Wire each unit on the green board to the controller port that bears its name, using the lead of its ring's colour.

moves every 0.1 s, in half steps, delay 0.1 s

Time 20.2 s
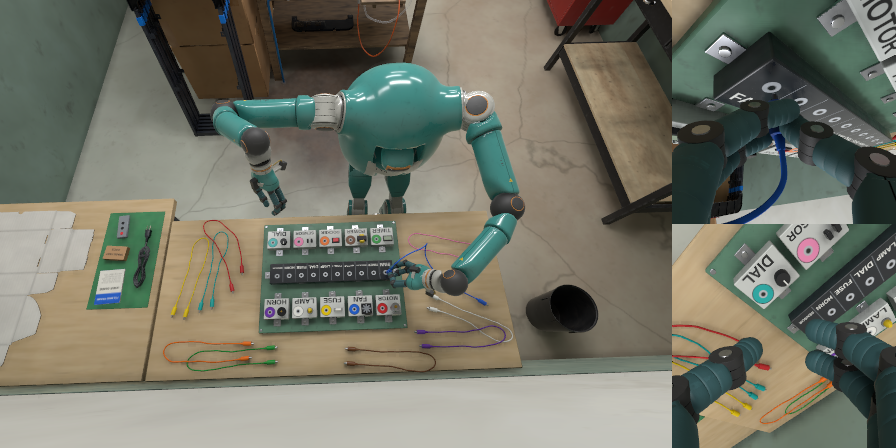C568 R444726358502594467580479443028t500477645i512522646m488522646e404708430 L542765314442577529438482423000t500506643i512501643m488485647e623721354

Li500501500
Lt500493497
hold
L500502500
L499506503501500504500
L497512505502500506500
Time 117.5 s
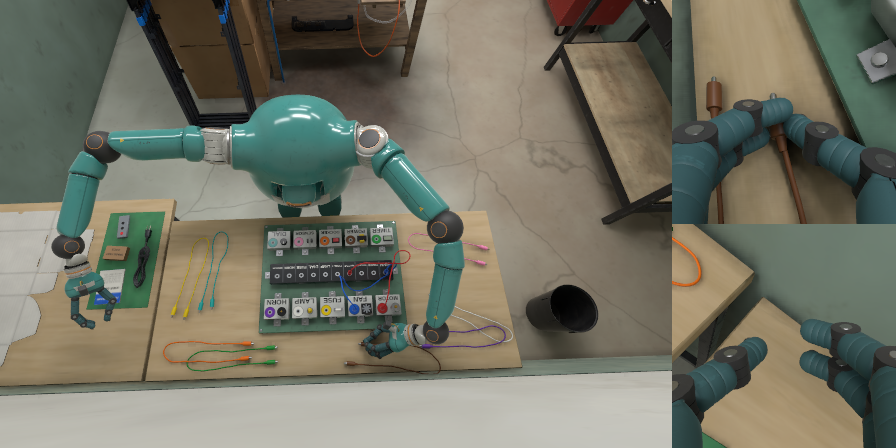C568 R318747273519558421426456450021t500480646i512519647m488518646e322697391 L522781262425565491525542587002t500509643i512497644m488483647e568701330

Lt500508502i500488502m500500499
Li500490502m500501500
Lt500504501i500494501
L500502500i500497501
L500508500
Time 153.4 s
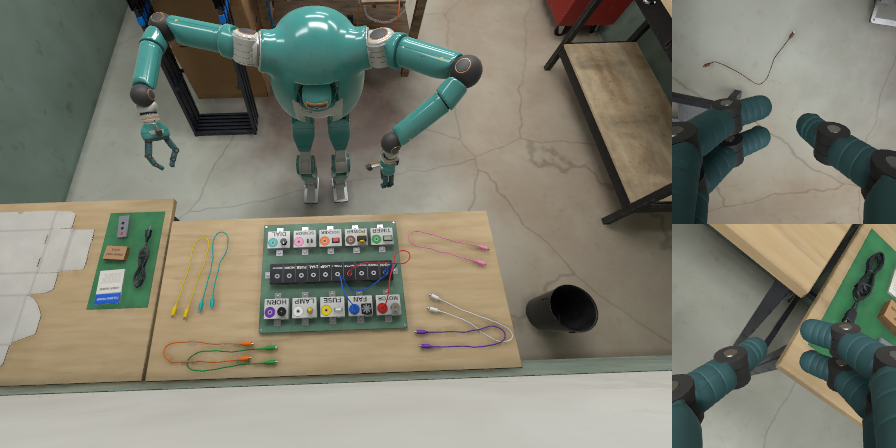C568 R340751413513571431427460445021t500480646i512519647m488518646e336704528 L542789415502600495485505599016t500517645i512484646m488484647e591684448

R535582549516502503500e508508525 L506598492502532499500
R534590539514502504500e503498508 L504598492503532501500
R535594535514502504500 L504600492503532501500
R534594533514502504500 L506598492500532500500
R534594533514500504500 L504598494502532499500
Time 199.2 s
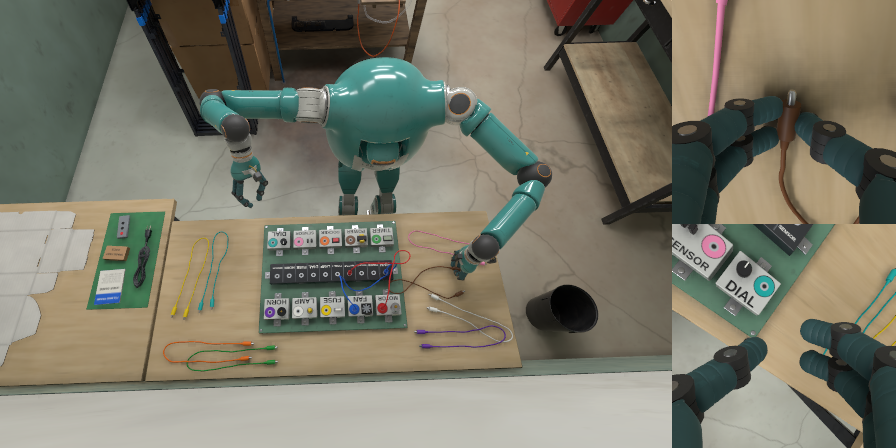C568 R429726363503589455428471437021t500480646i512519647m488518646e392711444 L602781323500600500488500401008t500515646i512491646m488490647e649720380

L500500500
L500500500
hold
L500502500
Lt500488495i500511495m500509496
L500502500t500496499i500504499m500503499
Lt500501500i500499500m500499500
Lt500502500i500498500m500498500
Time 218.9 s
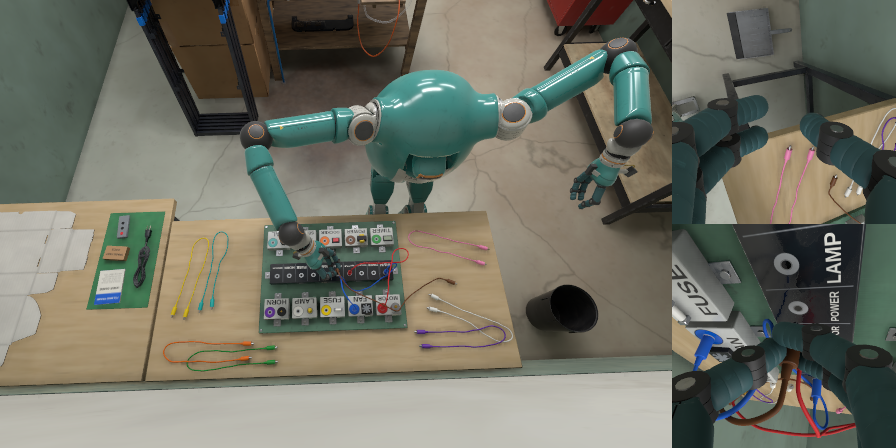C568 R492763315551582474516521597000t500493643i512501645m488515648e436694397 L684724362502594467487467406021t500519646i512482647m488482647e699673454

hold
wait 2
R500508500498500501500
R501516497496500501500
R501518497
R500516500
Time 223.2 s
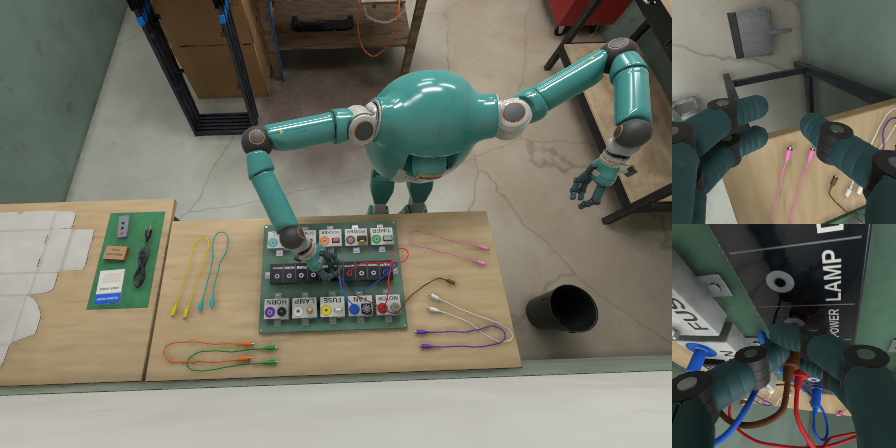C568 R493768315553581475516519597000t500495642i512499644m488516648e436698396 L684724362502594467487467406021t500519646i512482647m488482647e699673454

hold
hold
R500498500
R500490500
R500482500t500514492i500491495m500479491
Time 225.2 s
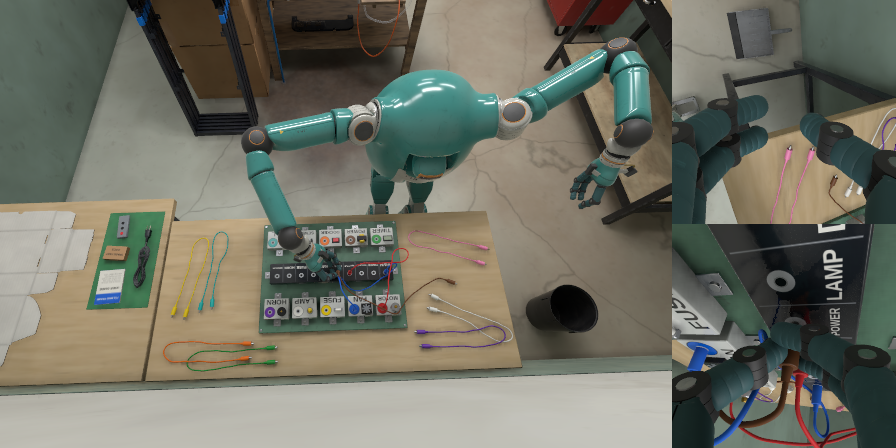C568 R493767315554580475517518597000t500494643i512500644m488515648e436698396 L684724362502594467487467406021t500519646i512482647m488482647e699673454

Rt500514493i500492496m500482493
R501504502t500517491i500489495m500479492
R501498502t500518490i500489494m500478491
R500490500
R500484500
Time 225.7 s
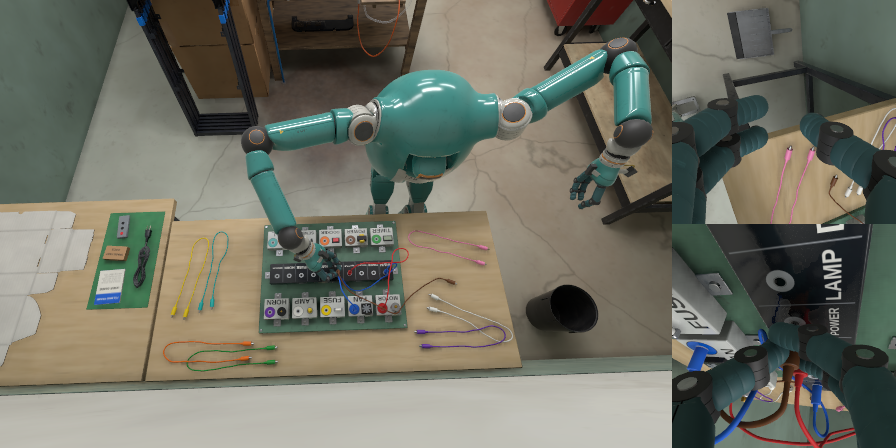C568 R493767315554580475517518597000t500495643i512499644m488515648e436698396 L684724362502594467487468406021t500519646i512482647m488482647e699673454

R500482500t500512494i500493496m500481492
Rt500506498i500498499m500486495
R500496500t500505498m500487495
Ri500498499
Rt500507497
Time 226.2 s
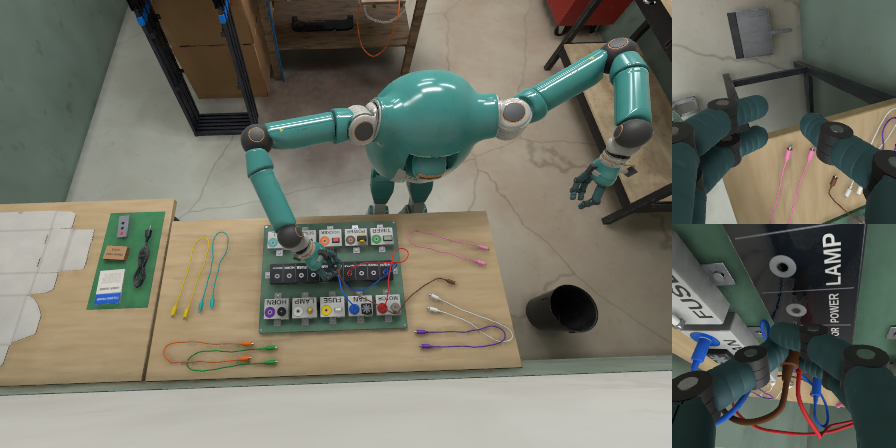C568 R493764315554580476517518597000t500494643i512499644m488516648e436696396 L684724362502594467487467406021t500519646i512482647m488482647e699673454

R500502500
R500510500
R498518501497500499500
R498518501
R500514500
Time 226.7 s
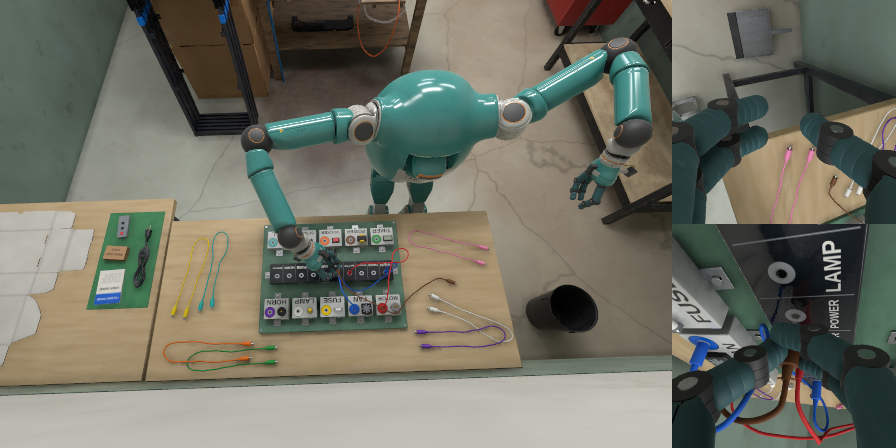C568 R492766315555580475517519597000t500494643i512500644m488516648e436697396 L684724362502594467487467406021t500519646i512482647m488482647e699673454

R500510500
Rt500509496i500495498m500486495
Rt500511494i500494497m500484494
Rt500514493i500492496m500482493
Rt500516490i500490494m500480491
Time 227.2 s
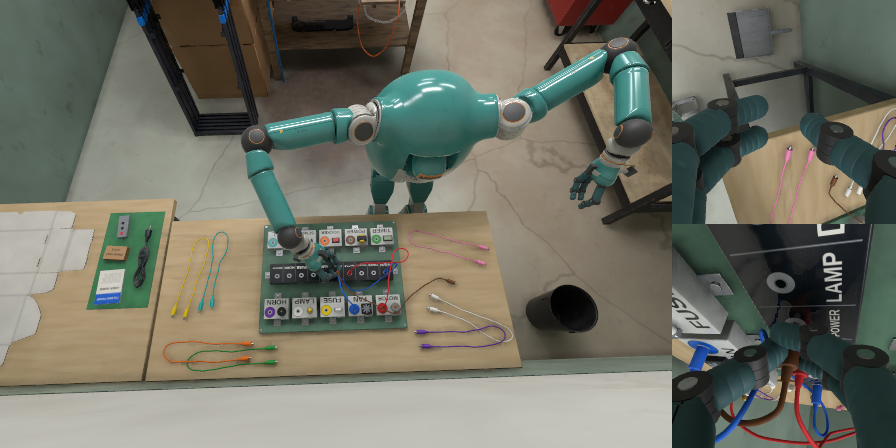C568 R492767315555579474517520597000t500494643i512499645m488515648e435698396 L684724362502594467487467406021t500519646i512482647m488482647e699673454

R501508502501500502500t500518489i500488493m500478490
R501510502499500504500
Rt500517491i500489494
R501508502t500516491m500477490
R501508502500500500500
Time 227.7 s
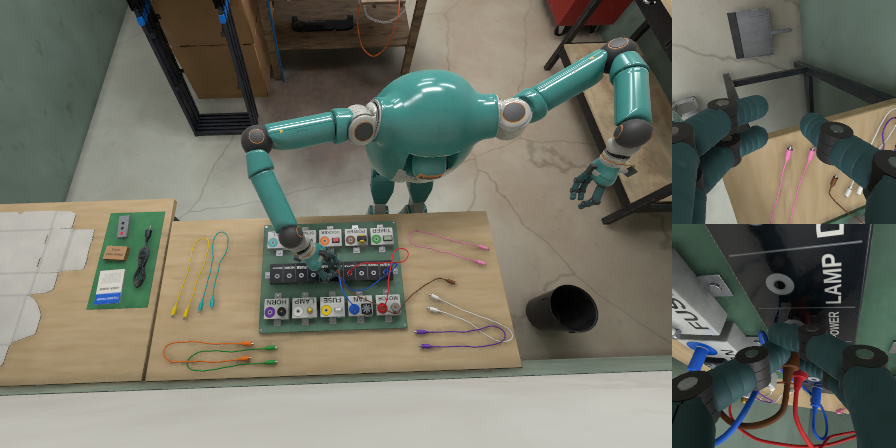C568 R492768315554580474517521596000t500495642i512498644m488515648e435698396 L684724362502594467487467406021t500519646i512482647m488482647e699673454

hold
hold
R498506501504500499500
R498506501505500496500
R500508500504500494500
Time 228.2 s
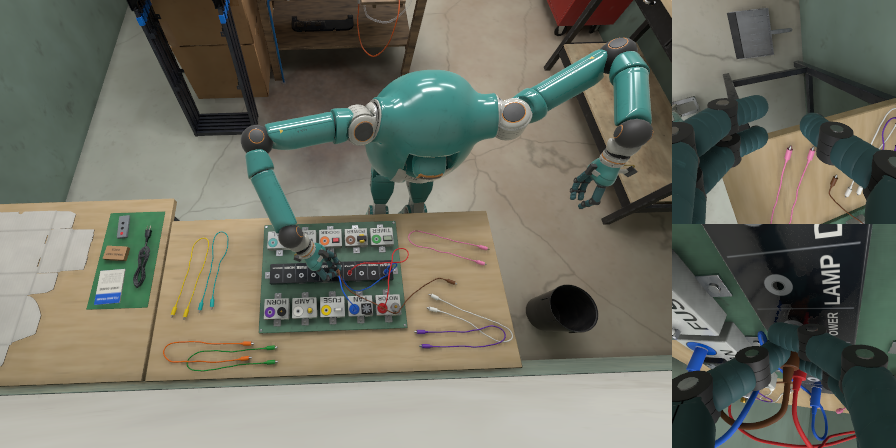C568 R492768315554580474517520597000t500495642i512498644m488515648e435698396 L684724362502594467487467406021t500519646i512482647m488482647e699673454

R500510500
R500510500504500499500
hold
hold
hold
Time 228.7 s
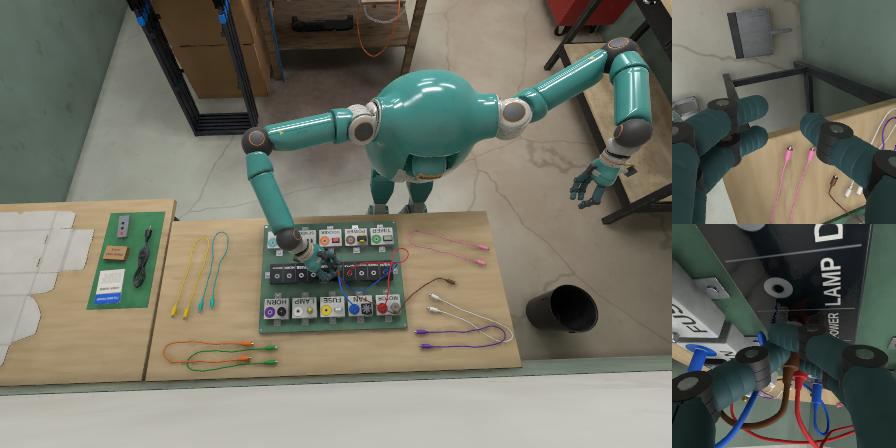C568 R492768315557579476518517597000t500495642i512498644m488515648e435699396 L684724362502594467487467406021t500519646i512482647m488482647e699673454

R501506502t500508496i500495497m500488496
R500502500t500501500i500499500m500499500
R500502500t500499500i500501500m500501500
Rt500497500i500502500m500503500
R501498502497494503500t500496499i500504499m500503499
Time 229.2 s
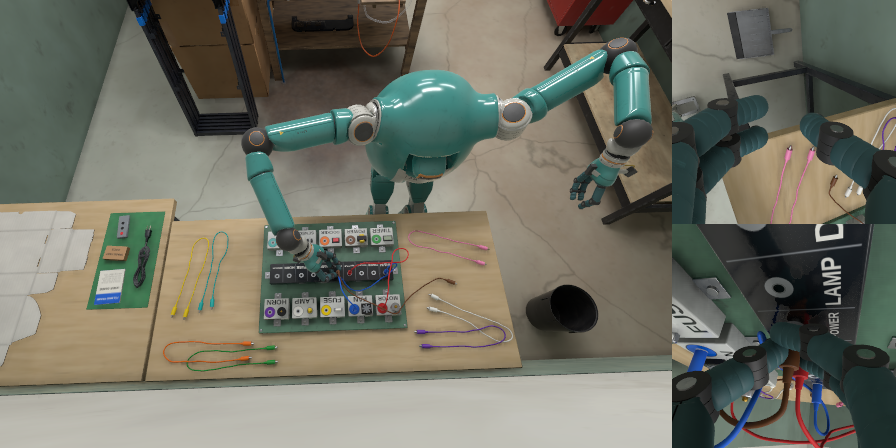C568 R492768315557579476517517597000t500494643i512500644m488517649e435699396 L684724362502594467487468406021t500519646i512482647m488482647e699673454

R501492504494488506500t500495501i500510501m500503499
R501486504490484508500t500494502i500513502m500500499
R501484502488482508500t500494503i500512502m500497499
R503486501488482508500t500495502i500508502e499506503
R501488502492486507500e494520508
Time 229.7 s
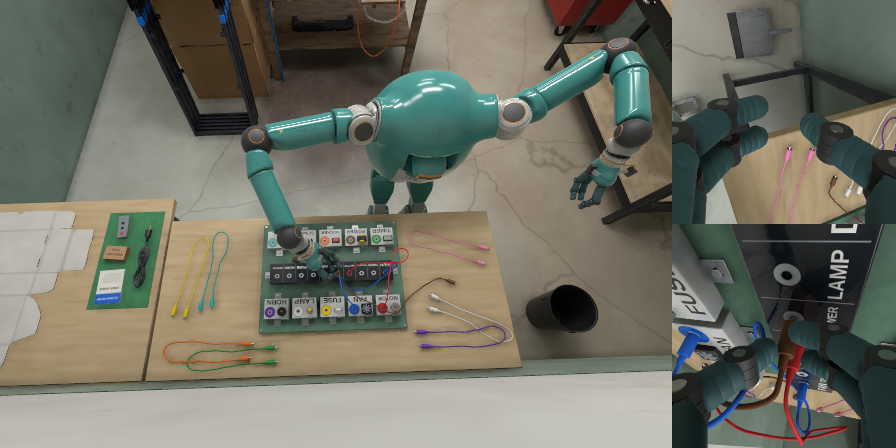C568 R492765316555580477503525597012t500486644i512512646m488518647e435698396 L684724362502594467487467406021t500519646i512482647m488482647e699673454

hold
R498500501498498501500
Rm500499500
Rt500504501i500495500m500494500
hold
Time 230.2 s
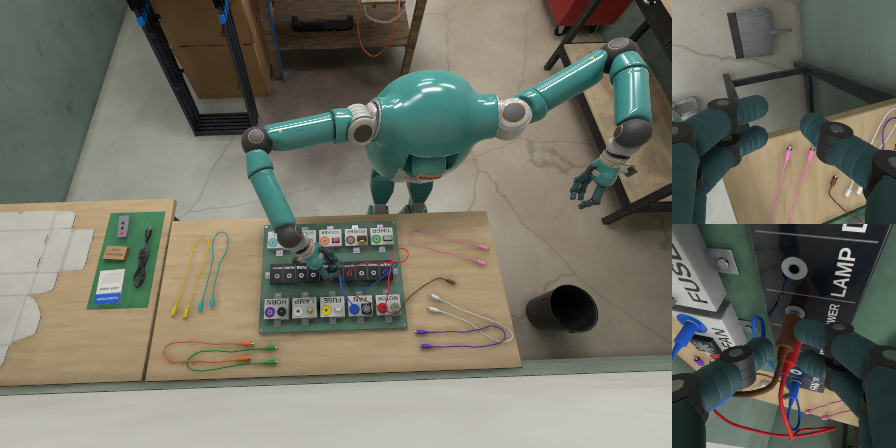C568 R492764316554581477498528596014t500484645i512515647m488516647e435700397 L684724362502594467487467406021t500519646i512482647m488482647e699673454

Rt500504500i500495500m500494500
Rt500506500i500495500m500494500
Rt500506500i500495500m500494500
Ri500495500m500494500
Rt500503499i500497499m500496499
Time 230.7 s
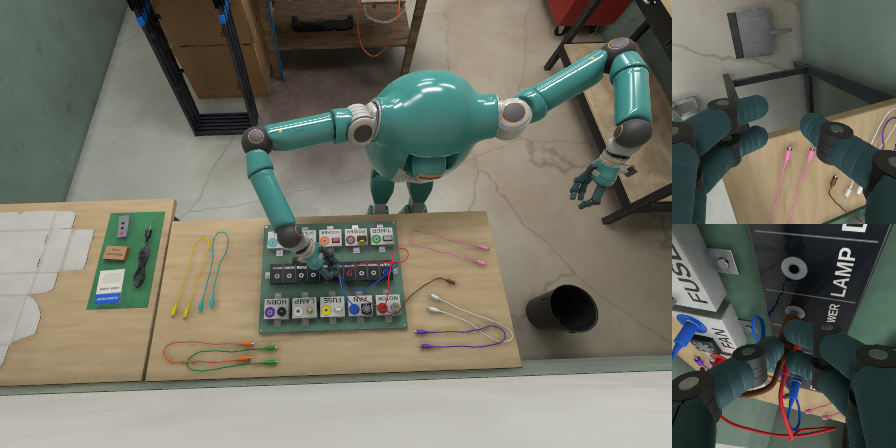C568 R492764316554581477498528596000t500492646i512507647m488507647e435700397 L684724362502594467487467406021t500519646i512482647m488482647e699673454

Rt500506497i500495498m500494497
R500500500
Rt500506497i500496498m500494497
Rt500506497i500496498
R500502500t500507496i500496498m500493497
R500508500t500508496i500495498
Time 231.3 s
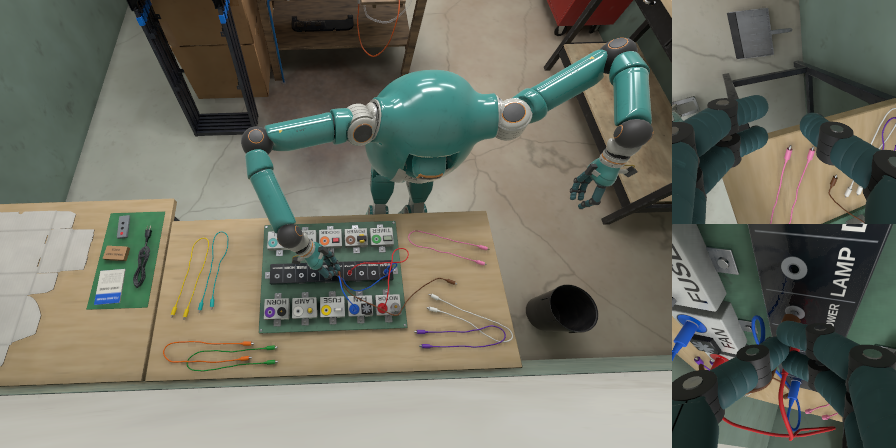C568 R492764316554581477498528596000t500494645i512503645m488506647e435700397 L684724362502594467487467406021t500519646i512482647m488482647e699673454

R500514500t500509495m500492496
R500520500t500508496
R501524502t500504498i500499499m500496498
R503526503t500503499m500498499
R504514499
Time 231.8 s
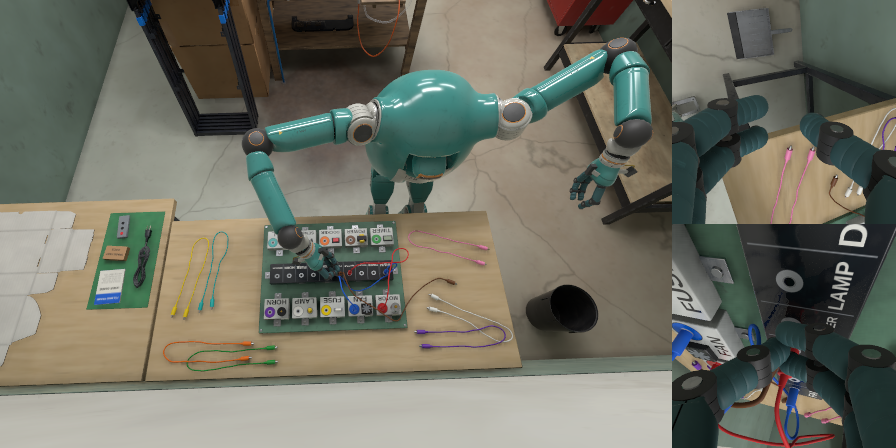C568 R492768316554581477498529596000t500495644i512503645m488504645e435702397 L683724362502594467487468406021t500519646i512482647m488482647e699673454

R501508502i500499500e499510503
R498504501t500503499m500497499e499508503
Rt500504498i500498499e499504503
R500496500t500505498i500496499m500496499
R500482500t500506497i500496498m500495498
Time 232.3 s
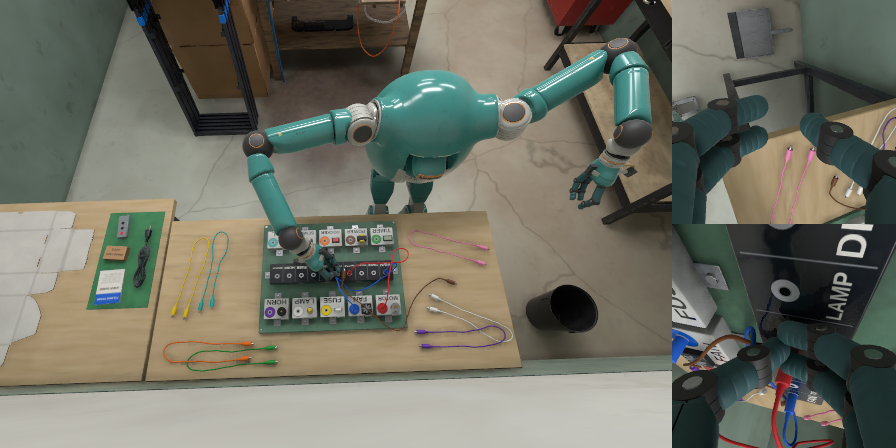C568 R493769316554581477498528596000t500495644i512504645m488504646e435704397 L683725362502594467487468406021t500519646i512482647m488482647e699673454

R500480500t500504498i500498499m500497499
Rt500496500i500504500m500504500
R500498500t500489501i500511501m500511501
Rt500486502i500513502m500513501
Ri500511501
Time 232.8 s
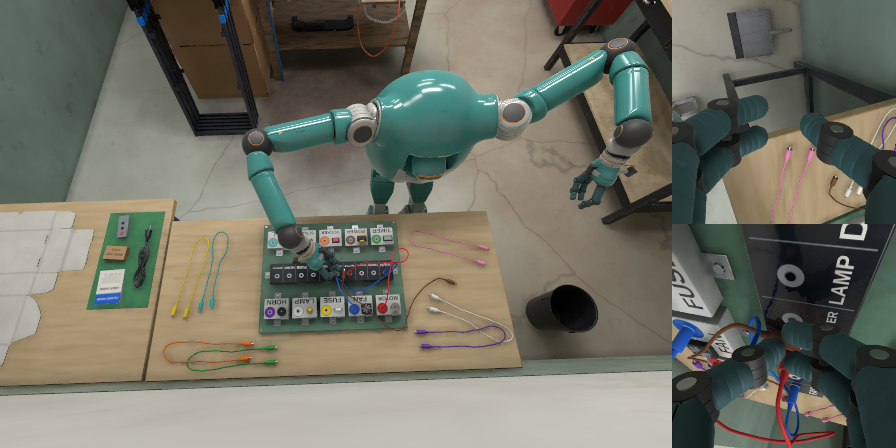C568 R493766316554581477498528596002t500490644i512509646m488509646e435703397 L684724362502594467487467406021t500519646i512482647m488482647e699673454

hold
Rt500498500
Ri500501500
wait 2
R494480502
R489456504
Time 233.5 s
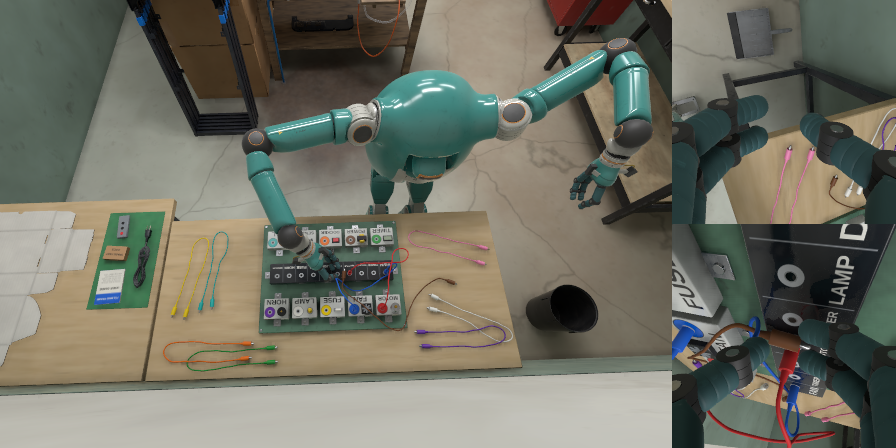C568 R493766316554581477498528596018t500482646i512518646m488517647e435703397 L684724362502594467487467406021t500519646i512482647m488482647e699673454

R484436508e500470519
R480422509e498472526
R480418509e501468521
R482416504e502470514
R491436503e501484510
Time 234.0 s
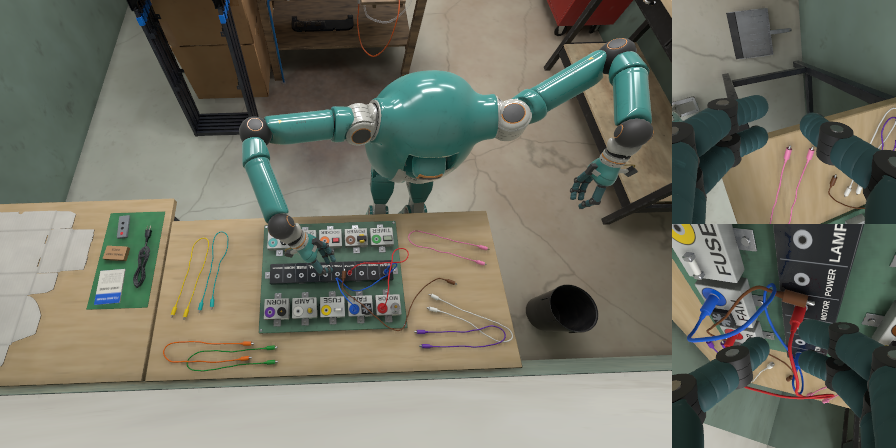C568 R488748318554581477498529596019t500482646i512518646m488517647e435694402 L684724362502594467487467406021t500519646i512482647m488482647e699673454

R498448501e499498504
R500472500e499504503
R500492500e499506498
R500500500
hold
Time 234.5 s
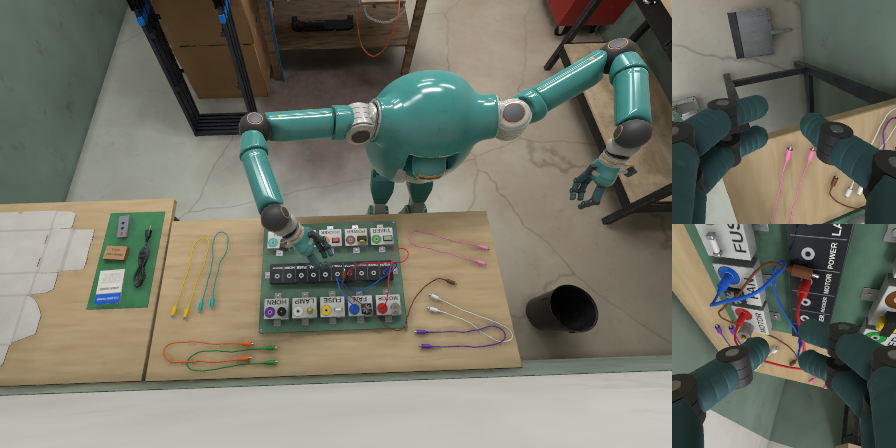C568 R487737318554581477498528596019t500482646i512518646m488517647e435692403 L684725362502594467487468406021t500519646i512482647m488482647e699673454

R502502499502502499500
R506500500508508499500e500506494
R515500499514514498500
R524500496520522498500
R528500497527526498500
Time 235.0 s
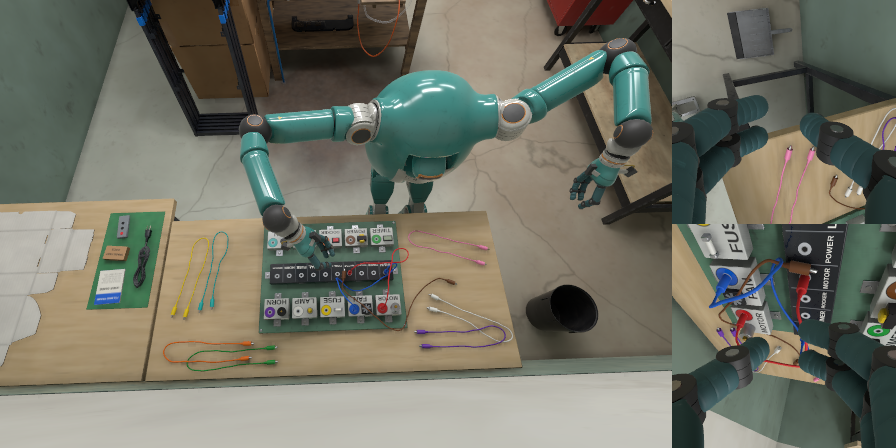C568 R489737318554582479504523597019t500482646i512518646m488517647e435693402 L684724362502594467487468406021t500519646i512482647m488482647e699673454

R530500496530528496500
R528500495530530496500
R522500497525524498500
R516500499516518499500
R510500499510510499500
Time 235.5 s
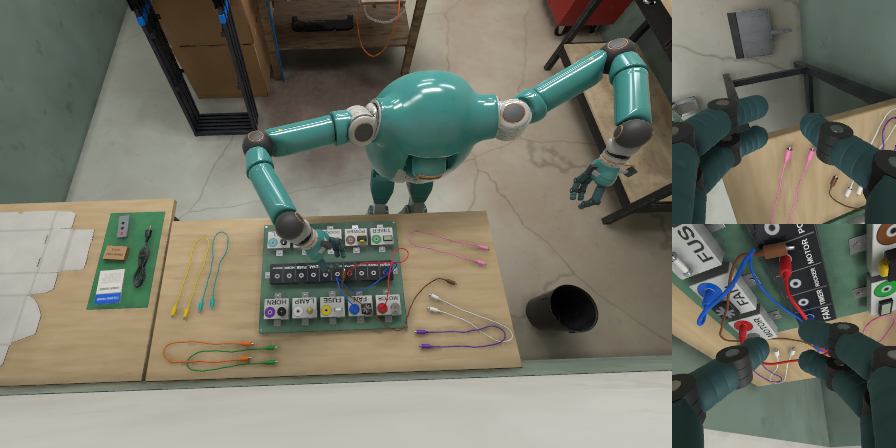C568 R495737318551585486527499596019t500482646i512518646m488517647e436700393 L684724362502594467487468406021t500519646i512482647m488482647e699673454

hold
hold
hold
R521498499503508497500t500499500i500501500m500501500
R546498500509520495500
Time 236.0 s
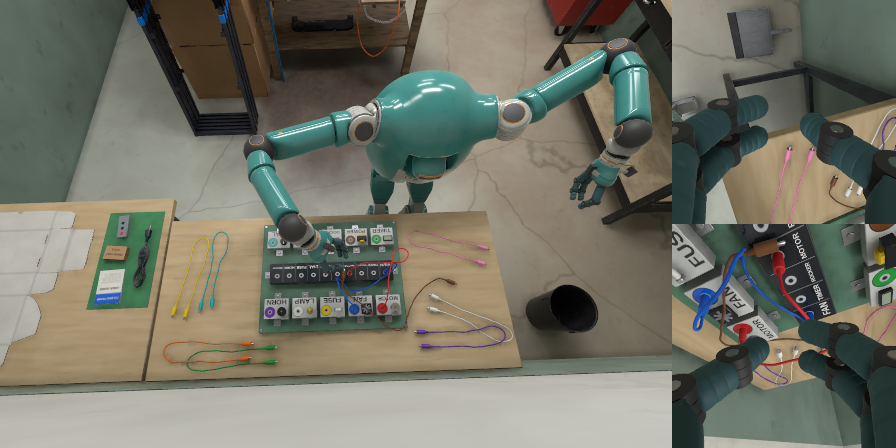C568 R497737318551585489533493594019t500482646i512518646m488517647e437701391 L684724362502594467487467406021t500519646i512482647m488482647e699673454

R567500499514532491500
R583500498519542487500
R596502498526552483500
R605504499531560479500
R605506499534564476500e525518454
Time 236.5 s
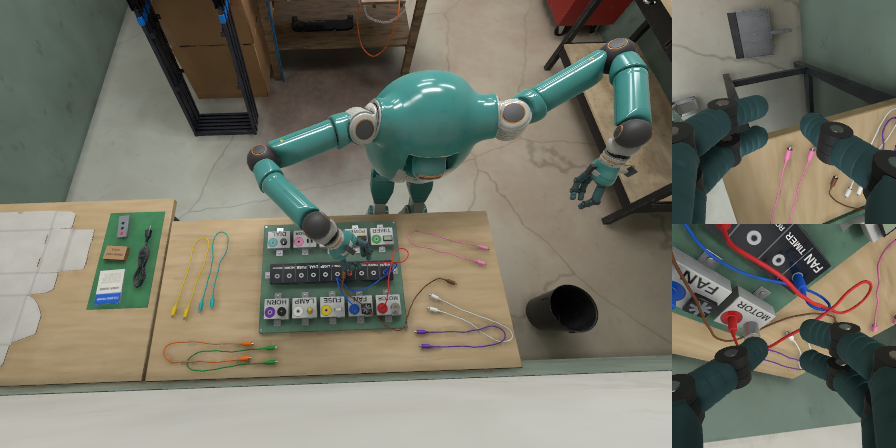C568 R516737317554583484560475576020t500481646i512518647m488518647e440706384 L684724362502594467487467406021t500519646i512482647m488482647e699673454

R599508499536564475500e525516456
R594510498537564473500e527520455
R590512500539562472500
R590512500539562472500
R588512498539560470500
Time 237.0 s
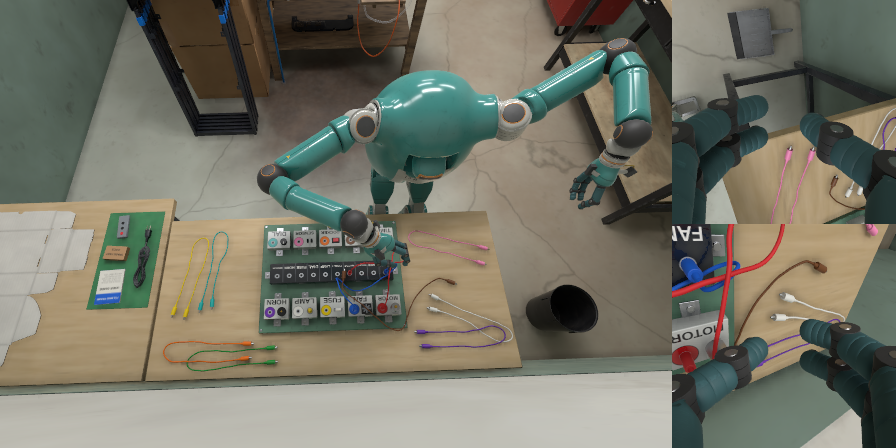C568 R544740317561576477579442517020t500481646i512518647m488518647e448711370 L683725362502594467487468406021t500519646i512482647m488482647e699674454

R588518498542560467500
R588524498542558467500
R586532499544556467500
R587540501546556466500
R584552500544554467500
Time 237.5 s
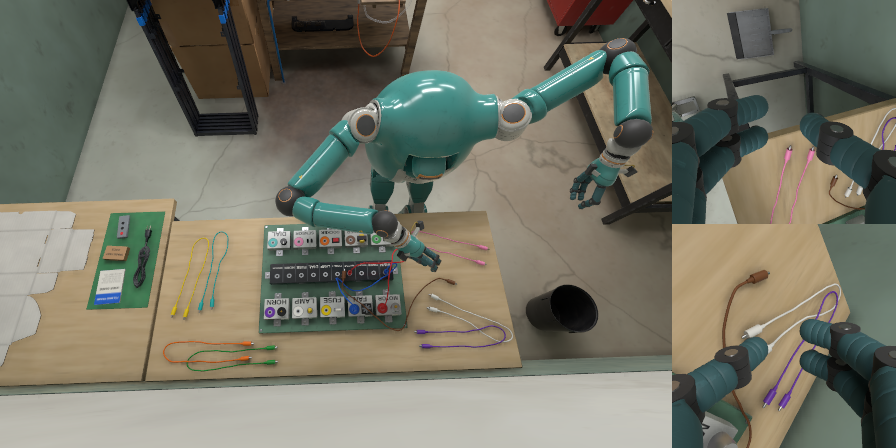C568 R568745316567568470551429452020t500481646i512518647m488518647e461723358 L684724362502594467487468406021t500519646i512482647m488482647e699673454

R582560498544552467500
R575562498538546469500
R565560500533538472500
R549554496525528479500
R536550494518522484500
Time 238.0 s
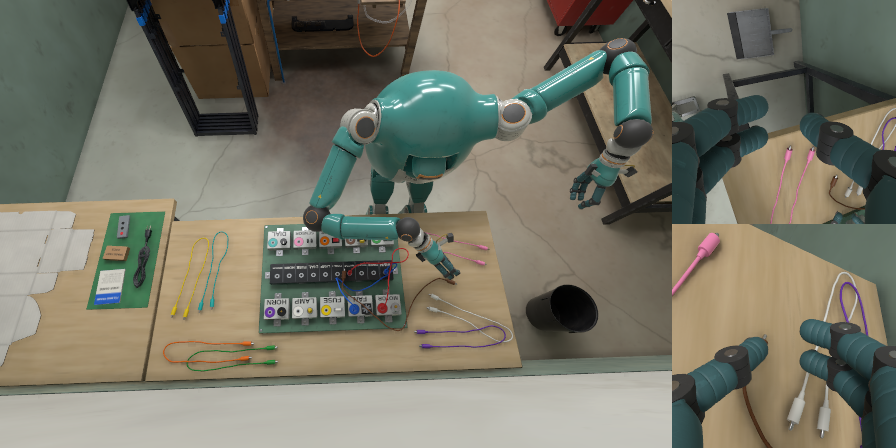C568 R590761316571561464501447415020t500481646i512518647m488518647e480747356 L684724362502594467487468406021t500519646i512482647m488482647e699673454

R525546494511514490500
R518540492
R509524495502502499500
hold
hold
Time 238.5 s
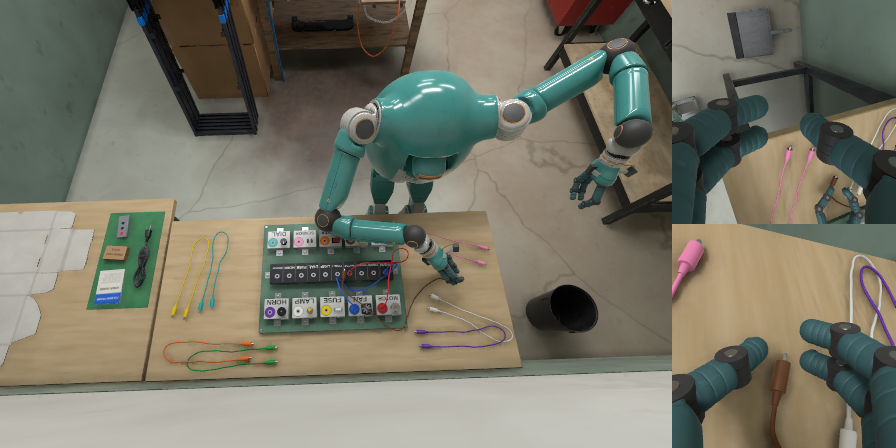C568 R597772314571559462488457411020t500481646i512518647m488518647e487757360 L684724362502594467487467406021t500519646i512482647m488482647e699673454

hold
hold
R492512494
R482524491500498500500
R479532492
R481532494
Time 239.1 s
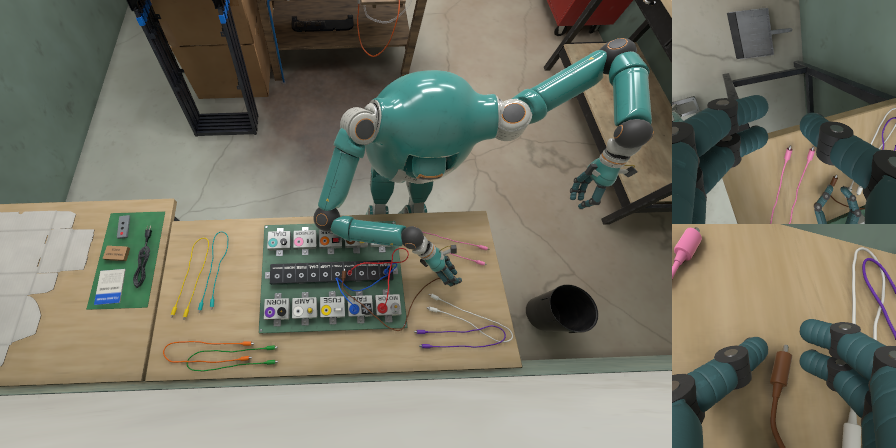C568 R595775313571559462488457411020t500481646i512518647m488518647e485757361 L684724362502594467487467406021t500519646i512482647m488482647e699673454

R490530495
R497524497
R497524499500500500500e497502505
R497528499t500502501i500496500m500495500
R496526495t500501502i500495500m500494500
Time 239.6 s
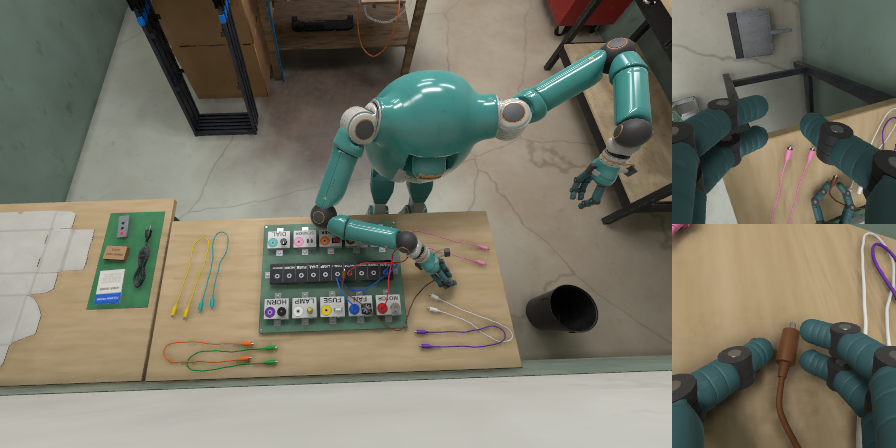C568 R593780313573557462488456411016t500485644i512518647m488518647e483759364 L684724362502594467487467406021t500519646i512482647m488482647e699673454

Rt500500502i500495500
Rt500494503i500495500m500499500
Ri500495500m500499499
Ri500495500
Ri500495500
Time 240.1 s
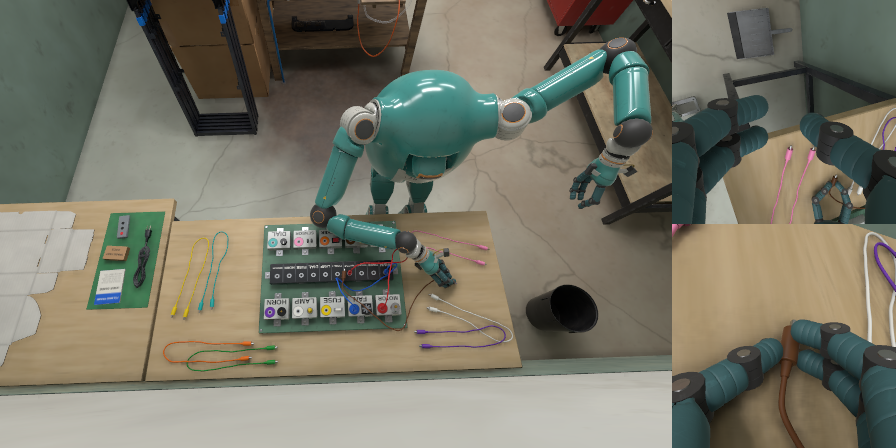C568 R593781313573557462488456411006t500491643i512512647m488516647e483759364 L684724362502594467487467406021t500519646i512482647m488482647e699673454

Ri500495500
Ri500495500
Rt500502499i500495497m500492497
Rt500510496i500490494m500486495
R496518493t500517492i500486492m500481492
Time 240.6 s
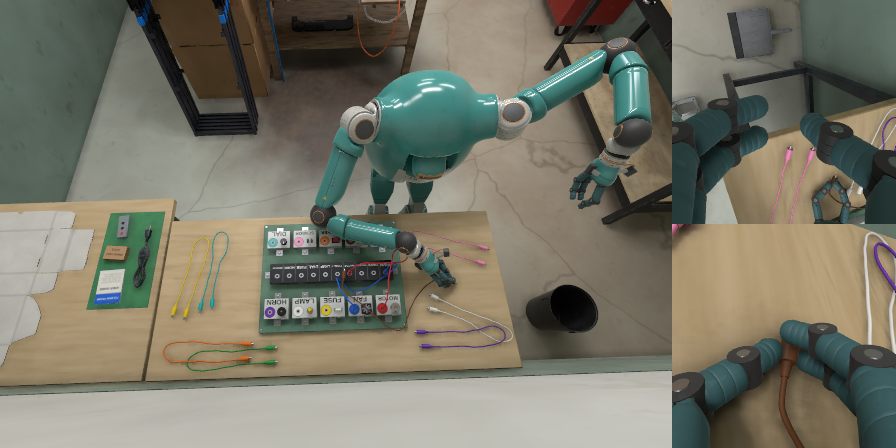C568 R593781313573557462488456411002t500491642i512505646m488515647e483759364 L684724362502594467487467406021t500519646i512482647m488482647e699673454

R496512495t500514494i500489494
R494494496m500480492
R494472496
R499450496t500511494i500493496m500481492
R500450500t500506498i500497499m500486495
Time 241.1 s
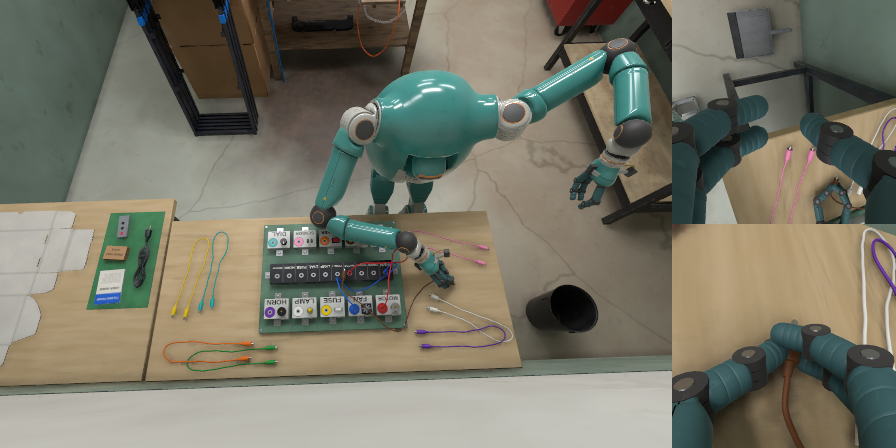C568 R592779312572558462488457411000t500494642i512500643m488515647e483758363 L684724362502594467487468406021t500519646i512482647m488482647e699673454

R501468502t500502500i500500501m500489496
hold
Rt500504498i500498499
Rt500506498
R500496500
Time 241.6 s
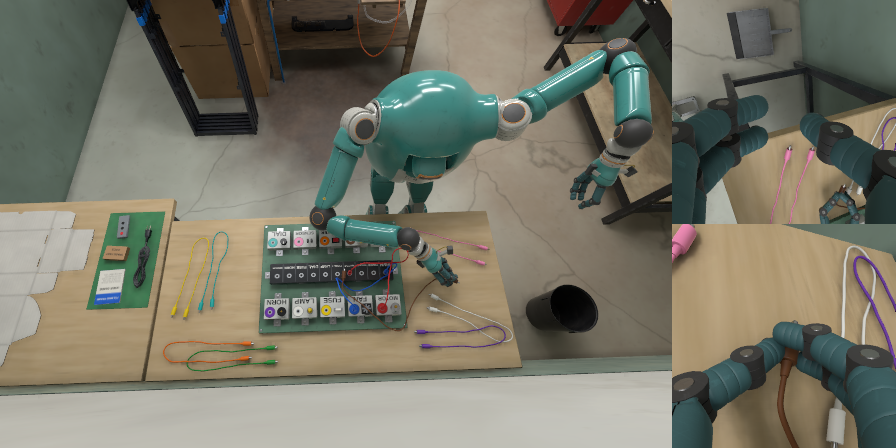C568 R592772312572558462488457411000t500492643i512501644m488514647e483755361 L684724362502594467487467406021t500519646i512482647m488482647e699673454

R494480500
R487458498
R478430497496498499500
R468410498491496497500e464452487
R451392497480492492500e443444500
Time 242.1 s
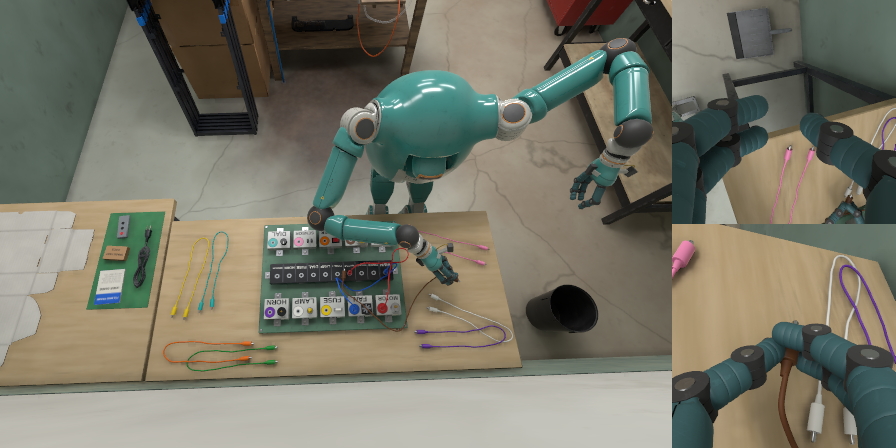C568 R589763312572558462489455411000t500492644i512501644m488515647e480751359 L684724362502594467487467406021t500519646i512482647m488482647e699673454

R436384496473488488500e423444517
R419388497468488485500t500507497i500497499m500488496
R406396497466488486500t500510496i500495498m500486495
R399400495466490486500t500512494i500493497m500484494
R397404494467490488500t500513493i500492496m500482493
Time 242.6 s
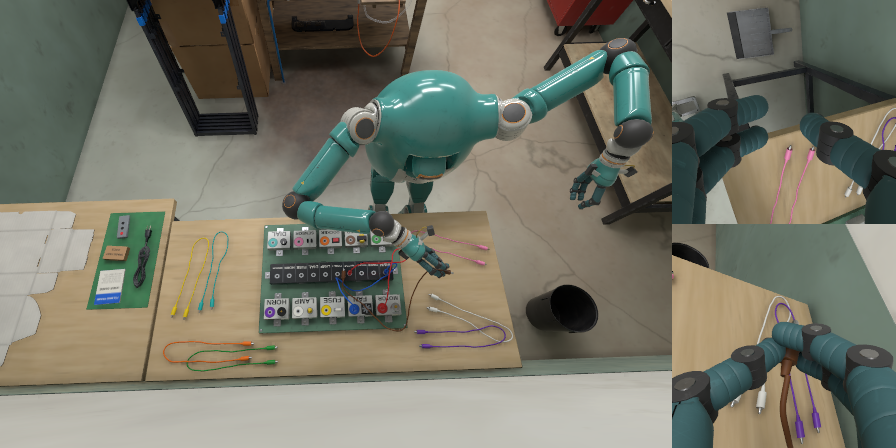C568 R573735311580541457491438422000t500492644i512501644m488515647e459735365 L684724362502594467487468406021t500519646i512482647m488482647e699673454

R394408493465492488500t500515492i500491495m500481492e429456578
R393408493464494487500t500517491i500489494m500479491e451490575
R393410493464496487500e472524562
R394410493464496487500m500478490e493546542
R396410492465498488500e507554521
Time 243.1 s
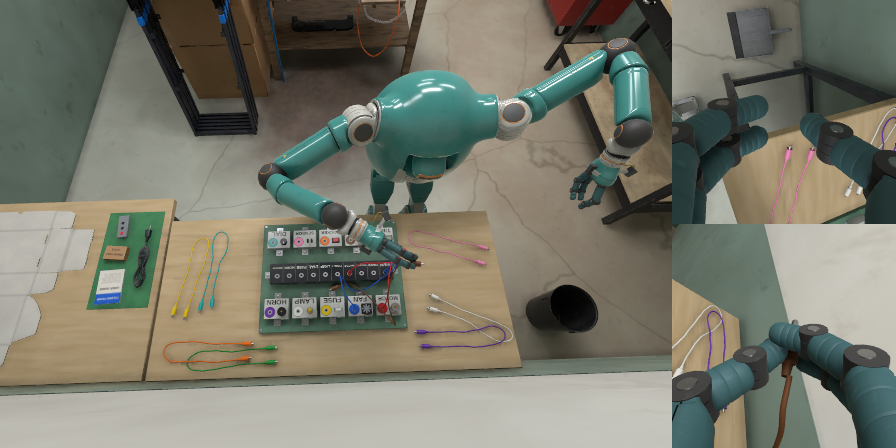C568 R541705310587513453486415449000t500494643i512499644m488515647e442728385 L684724362502594467487467406021t500519646i512482647m488482647e699673454

R399404493465500488500e516548503
R403404494466500486500e520534489
R408396495464500487500
R420392493465502488500
R434386492467506488500t500515492i500492496m500480492
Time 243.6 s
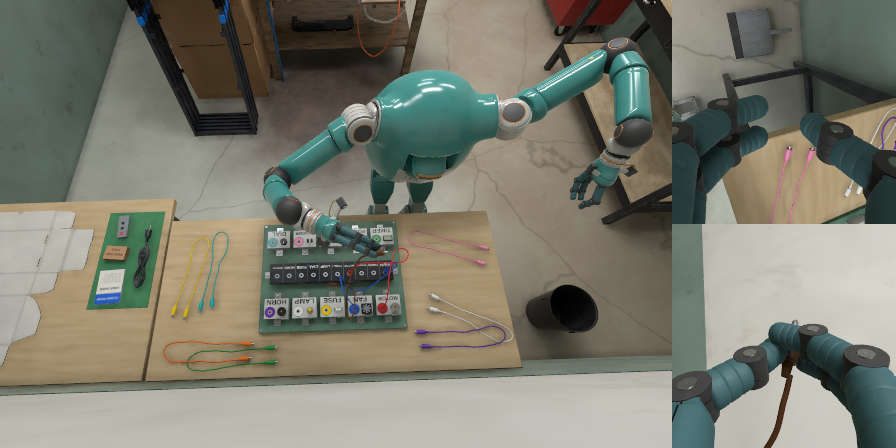C568 R516680308588490454477406477000t500494643i512499644m488514647e445737385 L684724362502594467487467406021t500519646i512482647m488482647e699673454

R450386495468506487500t500509496i500496498m500485494
R463390497469506489500t500506497i500498499m500487495e513464458
R478392497472508490500t500505498m500488496
R489392497476508491500t500507497m500487496
R495392497485504492500t500510495i500495497m500486494
